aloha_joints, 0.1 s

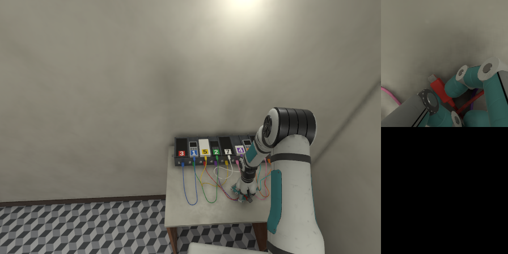R joints 2 53 110 -17 29 -22, 477 -51 0, -19 -14 -97, 79 57 -23, 39, tips 0 28 100, 13 -3 132, 16 22 108, -16 22 108, -13 -2 132. Torso joints 790. Base. Camera 25 196 922, 72 8 -69, 11 -99 0
[0.038, 0.923, 1.915, -0.299, 0.506, -0.384, 0.25, 0.000, 0.028, 0.100, 0.013, -0.003, 0.132, 0.016, 0.022, 0.108, -0.016, 0.022, 0.108, -0.013, -0.002, 0.132, 0.790, 0.000, 0.000, 0.000]

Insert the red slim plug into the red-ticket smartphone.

[0.038, 0.923, 1.915, -0.299, 0.506, -0.384, 0.25, 0.000, 0.028, 0.100, 0.006, -0.001, 0.127, 0.016, 0.022, 0.108, -0.016, 0.022, 0.109, -0.006, -0.002, 0.127, 0.790, 0.000, 0.000, 0.000]
